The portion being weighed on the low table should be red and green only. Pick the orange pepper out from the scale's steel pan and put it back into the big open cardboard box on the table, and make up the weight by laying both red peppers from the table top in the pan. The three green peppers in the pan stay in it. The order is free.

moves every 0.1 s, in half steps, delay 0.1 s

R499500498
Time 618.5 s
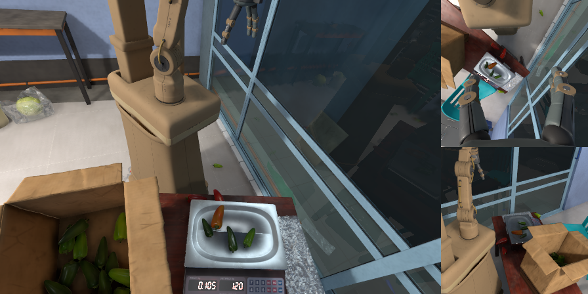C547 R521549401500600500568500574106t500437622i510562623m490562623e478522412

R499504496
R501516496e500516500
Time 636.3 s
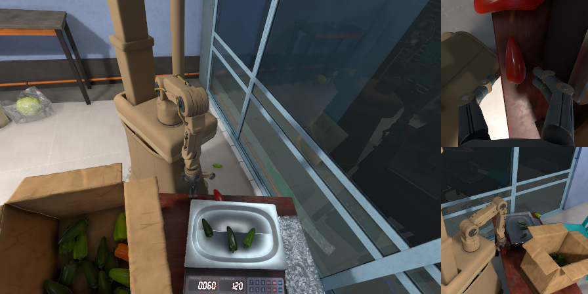C547 R499695357509598483505482402057t500463622i510535623m490535623e493585368

R502528493t500503500i500497500m500497500
R501518496t500505500i500495500m500495500
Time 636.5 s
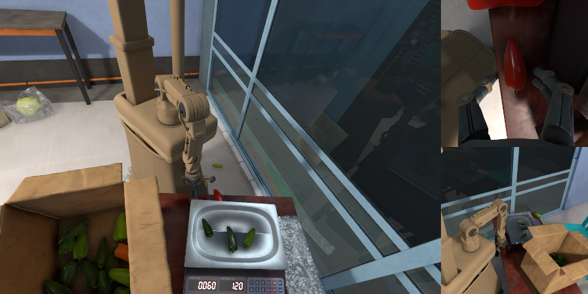C547 R499699357509598483506483402057t500463622i510535623m490535623e494589367

R501510497m500495500
R499506498t500505500i500495500m500495500
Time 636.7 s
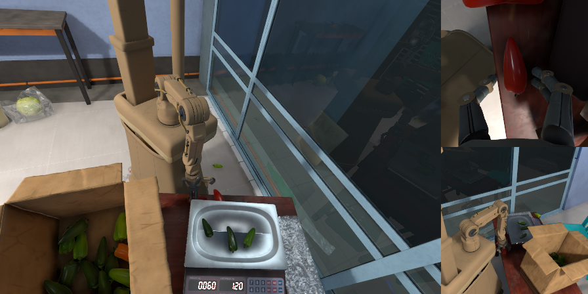C547 R499701356509598483506483402051t500466622i510532623m490532623e494591366

R499504498t500505500i500495500m500495500
R501504497t500505500i500495500m500495500
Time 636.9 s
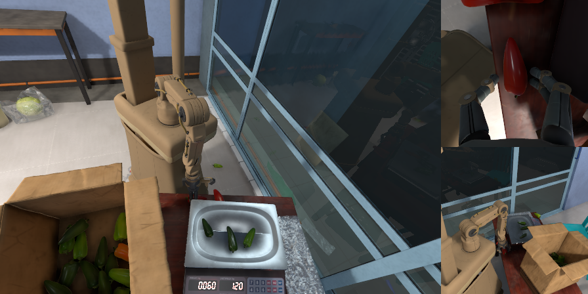C547 R499701356509598483506483402046t500469622i510530623m490530623e494592366

Rt500505500i500495500m500495500
R500504500t500505500i500495500m500495500
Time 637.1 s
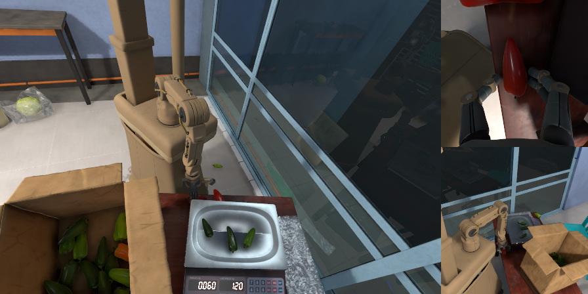C547 R499702356509598483506483402041t500472622i510527623m490527623e494593366

Rt500506500i500495500m500495500
R499502498t500506500i500495500m500495500
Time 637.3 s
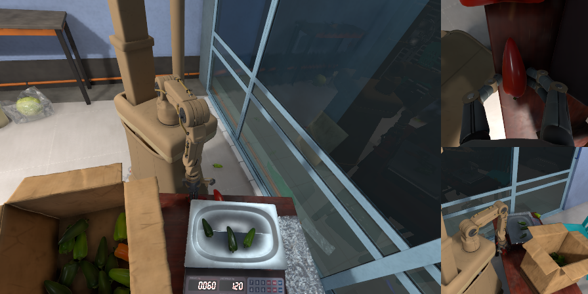C547 R499702356509598483506483402035t500475623i510524623m490525623e494593366

Rt500502500i500499500m500499500
Rt500505498i500496499m500496499
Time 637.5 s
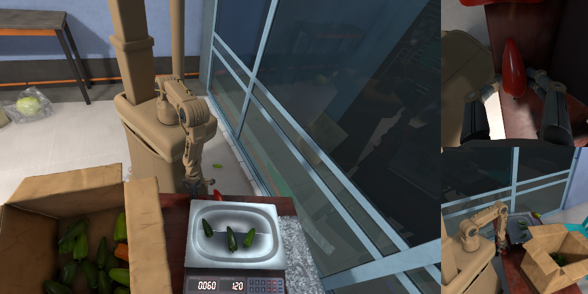C547 R499702356509598483506483402032t500476622i510523623m490523623e494593366

Rt500509497i500494498m500494498
Rt500510497i500493498m500493498
Rt500510497i500492498m500492498
R500496500
R503480503
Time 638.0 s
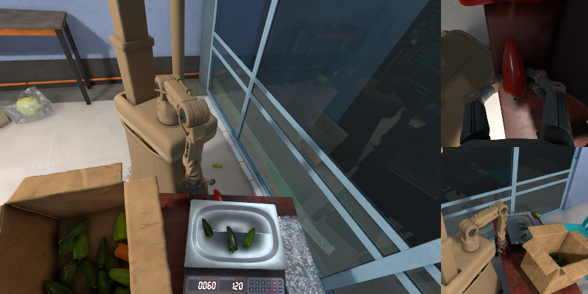C547 R499702356509598483506483402031t500477622i510522623m490523623e494593366

R508458504501502497500
R523436505501508496500
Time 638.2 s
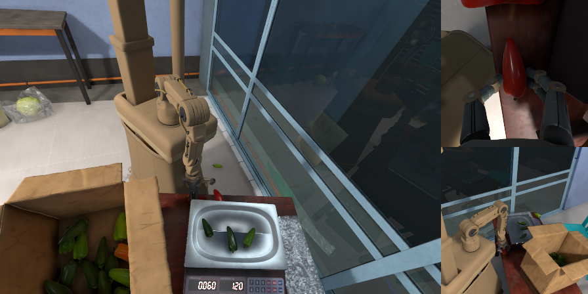C547 R500700356509598483506483402031t500477622i510522623m490523623e494591366

R539422503502512493500
R561422497501516491500
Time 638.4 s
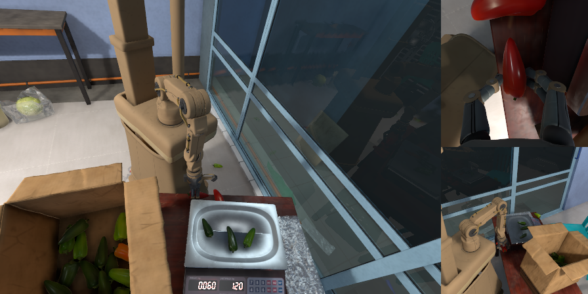C547 R502693357510598483503483402031t500477622i510522623m490523623e495584369

R576432488502522489500
R583444470502524489500
